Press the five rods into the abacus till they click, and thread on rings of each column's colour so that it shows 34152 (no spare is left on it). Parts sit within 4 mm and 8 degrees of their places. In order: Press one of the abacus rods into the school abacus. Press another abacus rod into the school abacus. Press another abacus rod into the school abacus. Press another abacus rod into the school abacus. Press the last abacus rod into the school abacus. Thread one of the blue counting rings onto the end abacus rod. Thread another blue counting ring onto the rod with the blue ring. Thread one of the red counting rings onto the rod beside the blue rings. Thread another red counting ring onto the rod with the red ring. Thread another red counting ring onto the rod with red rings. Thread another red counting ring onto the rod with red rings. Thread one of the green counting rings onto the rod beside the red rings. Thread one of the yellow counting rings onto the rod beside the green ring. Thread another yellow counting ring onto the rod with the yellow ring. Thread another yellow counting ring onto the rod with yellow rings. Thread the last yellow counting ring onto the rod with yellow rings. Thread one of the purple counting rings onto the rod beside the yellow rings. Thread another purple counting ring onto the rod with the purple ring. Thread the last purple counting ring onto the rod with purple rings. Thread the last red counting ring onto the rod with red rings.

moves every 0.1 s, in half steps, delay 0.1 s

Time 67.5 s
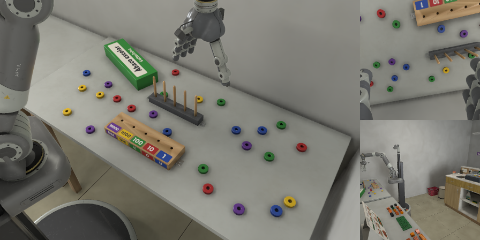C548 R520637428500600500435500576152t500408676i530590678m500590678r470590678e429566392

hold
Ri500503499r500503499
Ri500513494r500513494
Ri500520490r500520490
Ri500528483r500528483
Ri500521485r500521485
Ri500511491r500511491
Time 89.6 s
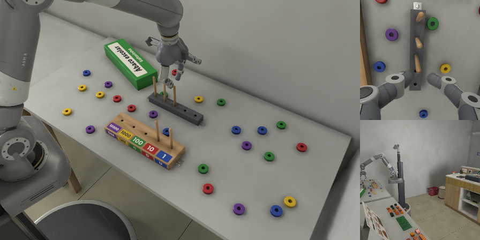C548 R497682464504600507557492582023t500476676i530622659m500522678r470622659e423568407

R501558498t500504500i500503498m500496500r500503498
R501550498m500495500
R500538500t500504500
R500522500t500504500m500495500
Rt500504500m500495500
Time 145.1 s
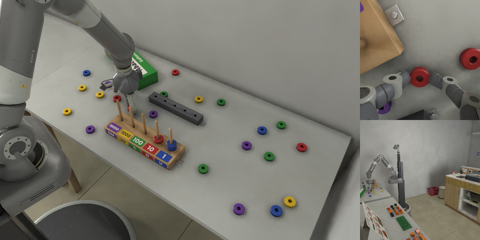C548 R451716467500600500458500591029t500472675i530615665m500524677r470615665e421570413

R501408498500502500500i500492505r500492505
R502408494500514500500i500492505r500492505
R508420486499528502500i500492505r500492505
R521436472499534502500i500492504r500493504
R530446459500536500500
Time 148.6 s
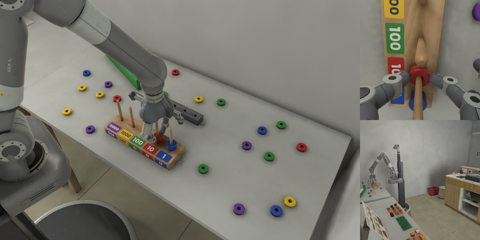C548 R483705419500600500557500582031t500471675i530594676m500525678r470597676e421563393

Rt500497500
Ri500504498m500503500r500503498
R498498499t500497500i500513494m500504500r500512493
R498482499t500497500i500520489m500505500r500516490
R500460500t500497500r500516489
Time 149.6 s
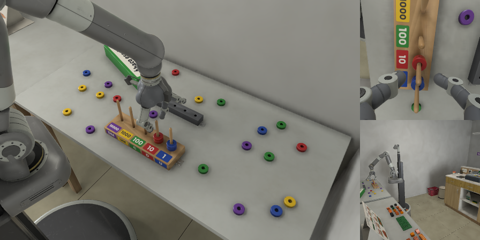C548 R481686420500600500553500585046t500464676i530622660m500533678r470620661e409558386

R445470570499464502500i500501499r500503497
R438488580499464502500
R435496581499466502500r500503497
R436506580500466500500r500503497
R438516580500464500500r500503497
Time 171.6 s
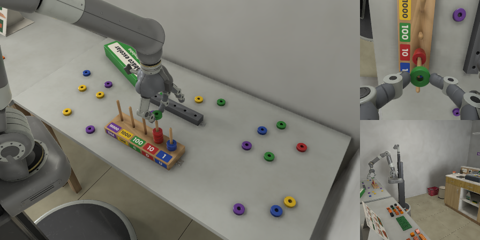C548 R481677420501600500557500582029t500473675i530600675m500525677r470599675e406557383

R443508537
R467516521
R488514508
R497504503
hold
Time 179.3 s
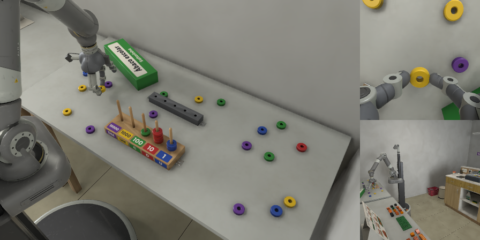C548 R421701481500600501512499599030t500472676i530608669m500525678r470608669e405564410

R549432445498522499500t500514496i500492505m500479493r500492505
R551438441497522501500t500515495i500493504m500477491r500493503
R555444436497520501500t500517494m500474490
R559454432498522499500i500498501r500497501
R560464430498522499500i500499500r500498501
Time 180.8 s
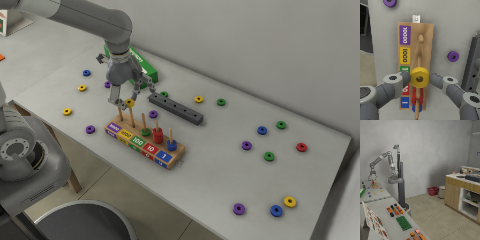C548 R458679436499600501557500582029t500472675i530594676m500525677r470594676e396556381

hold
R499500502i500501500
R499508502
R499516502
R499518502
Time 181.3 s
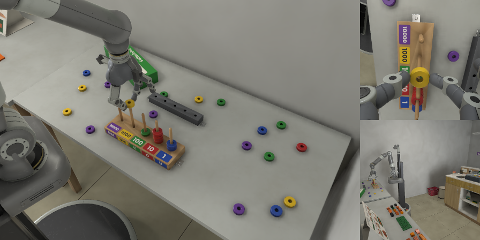C548 R458680436500600500557500582030t500472676i530595677m500525678r470594676e396556381

R499520502
R498526499
R500536500
R500552500
R500564500
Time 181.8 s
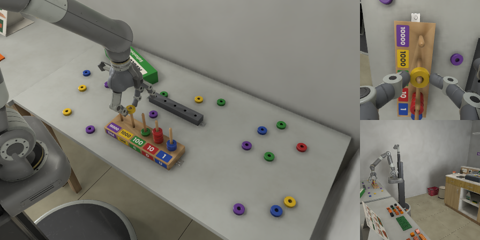C548 R458689436500600500557500582030t500472676i530594677m500525678r470594676e400557384

R500570500t500508498m500487496r500501500
R498568499t500510497m500484495
R501556498t500512497m500481494
R501540498t500510497m500485495
R500524500t500503499m500495499
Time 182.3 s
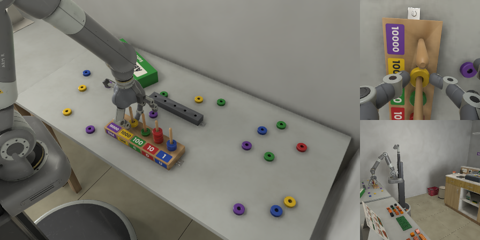C548 R458706436500600500557500582029t500472676i530594677m500525678r470595676e410560394

R500510500t500499500m500501500
R498504499t500498500m500502500
Rt500496500m500503500
R500500500t500495500m500503500
Rm500503500
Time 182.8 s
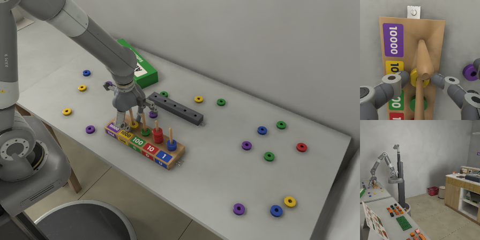C548 R458708436500600500557500582035t500470675i530594677m500528678r470595676e412561396

Rt500496500
R499496502t500495500i500507496m500504500r500507497
R494480504t500495500i500517491r500517491
R482468512t500498500i500520488m500503500r500522486
R452476532i500516490r500519487
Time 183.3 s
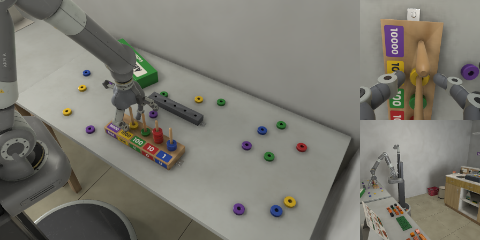C548 R457706437500600500557500582046t500463676i530606671m500533678r470606671e411560395

R426492553t500501500i500514490r500513490
R414500561i500510492r500508494
R409502557
R407502550i500503497r500502498
R403504546i500502498
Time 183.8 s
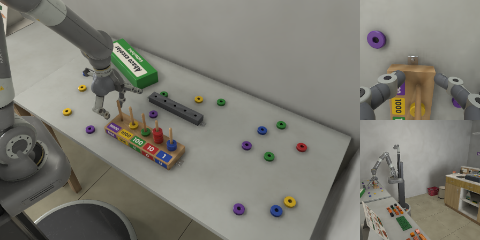C548 R435704451501600500557500582047t500464676i530623658m500534678r470624658e404559396

R401508539r500501499
R398510531r500504496
R397512524
R397512518
R397514513
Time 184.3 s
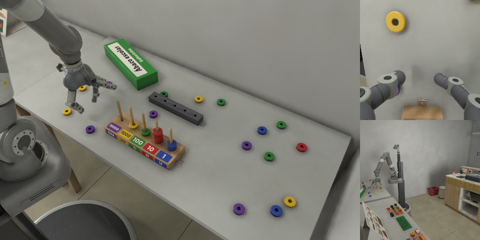C548 R408706461501600500557500582047t500464676i530624657m500534678r470622660e397559400

R402514511
R423512507r500505496
R450508505
R478502501r500503497
hold
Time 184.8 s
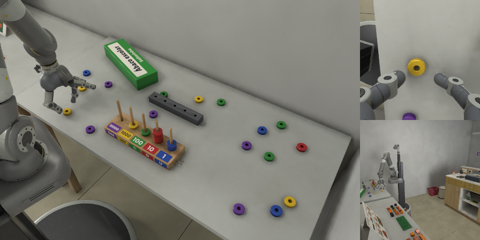C548 R387709463501600500557499582047t500464676i530624657m500534678r470625657e392560405

Rr500499500
hold
R500504500
R496514498r500501500
R494524498r500500501
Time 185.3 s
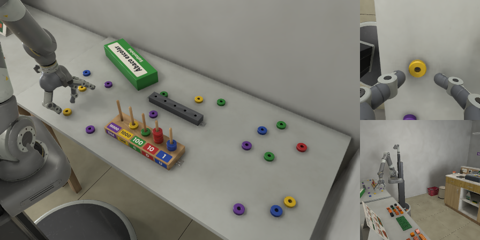C548 R387710463500600500557500582047t500464676i530624657m500534678r470624657e392561405

R496530498r500500501
R499530497t500505500m500495500
R499522497
R500512500m500495500
Rt500504500m500495500
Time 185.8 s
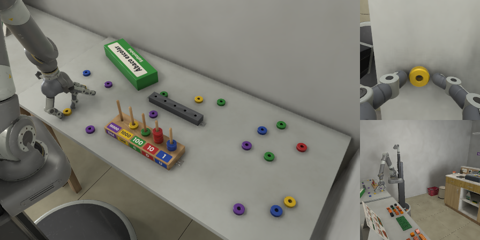C548 R386717463500600500557500582040t500467676i530624657m500530678r470623658e393563412

Rt500504500m500495500
Rt500504500m500495500
Rt500504500m500495500
Rt500505500m500495500
Rt500501500m500498500
Rt500507498i500496503m500489496r500499500
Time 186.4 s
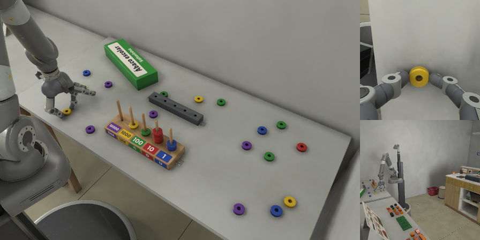C548 R386717463500600500557500582032t500470676i530624657m500525678r470623658e393563412

Rt500514496i500493506m500479492r500496504
R500500500t500517494i500492506m500475490r500492506
R504482500t500517494i500492506r500492506
R513460495t500518494i500492506m500475490r500492506
R539444484i500492505r500492505
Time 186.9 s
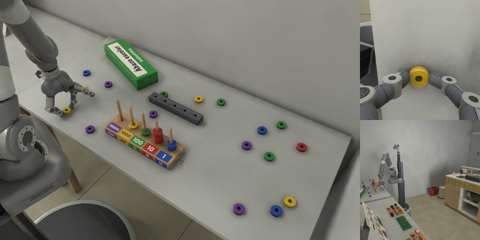C548 R386714463500600500557500582028t500471675i530615664m500523677r470614666e393563410

R566438478i500492505r500492505
R579438472i500492505
R584442470i500492505r500493504
R585442468i500492505
R587444469i500491504r500495503
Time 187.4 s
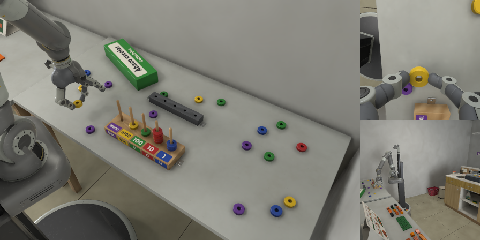C548 R405697455500600501557499582028t500471675i530603672m500523677r470603673e393557390

R586444471
R587446469
R589450468
R594456468
R596464469
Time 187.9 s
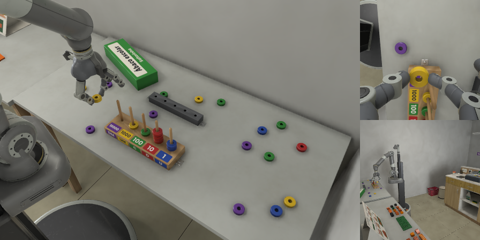C548 R429683446500600501557499582028t500471675i530595676m500523677r470599675e390555377

R596472467
R599480466
R592492467
R566506478
R538516488
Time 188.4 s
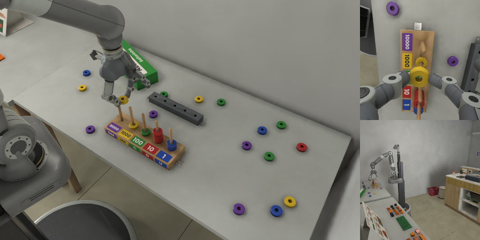C548 R455677437500600501557500582028t500471675i530595676m500523677r470599675e393556378

R515512495
R504504500
R500500500
hold
R500502500
R500510500
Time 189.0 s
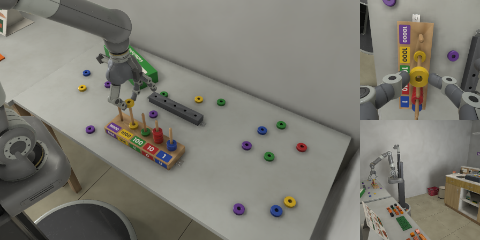C548 R458679436500600500557500582028t500471675i530595676m500523677r470599675e396556381

R499518502
R501520503
R502524501
R501536498
R500552500
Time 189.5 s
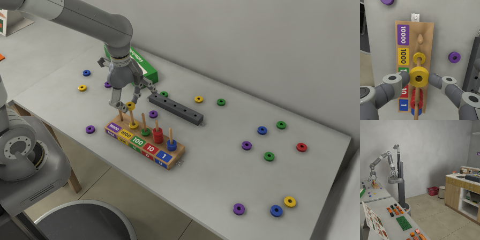C548 R458684436500600500557500582028t500471675i530595676m500523677r470599675e398556383

R500568500
R500572500
R498562499
R498546499t500512496m500482494
R500526500t500504499m500495499
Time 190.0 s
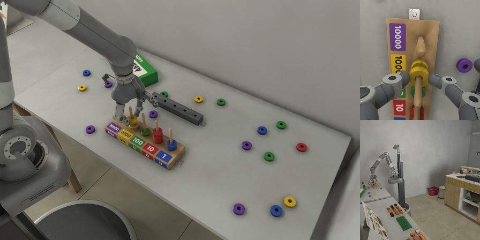C548 R458701436500600500557500582028t500471675i530595676m500523677r470599675e407559393

R500512500t500499500m500501500
Rt500497500m500502500
Rt500496500m500502499
Rt500496500m500503500
Ri500502499m500504500r500502499
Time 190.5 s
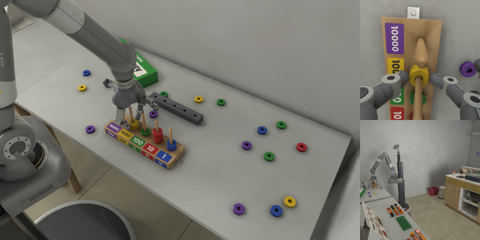C548 R458705436500600500557500582034t500469675i530595676m500526678r470599675e409560395

R500496500t500496500i500513493m500507500r500512492
R500480500t500498500i500520489m500506500r500518488
R501458498t500498500i500517490r500518487
R501430498i500516489r500514490
R502410501r500508493
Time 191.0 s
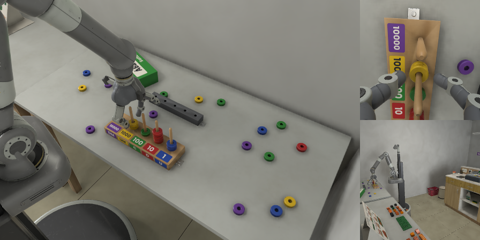C548 R458700436500600500557499582045t500465676i530612666m500533678r470615665e406559392

R507402505i500508494r500505496
R518410514i500504496
R545442532i500503498
R570478549
R582506558
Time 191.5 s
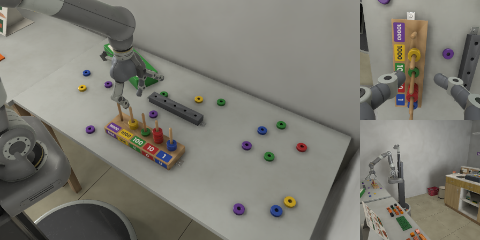C548 R463677439501600501557499582046t500464676i530624658m500534678r470625657e399556384

R582522558
R579532555e563534576
R579538555
R576544556
R573550553
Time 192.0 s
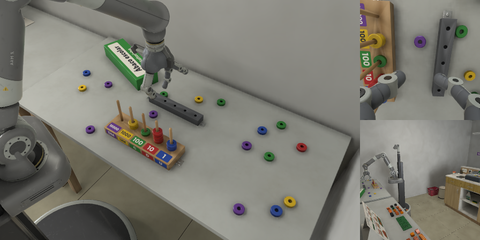C548 R485683454499600499557501582046t500464676i530625657m500534678r470624657e417565404

R572554550
R572554550
R572554552
R572554550
R570554549
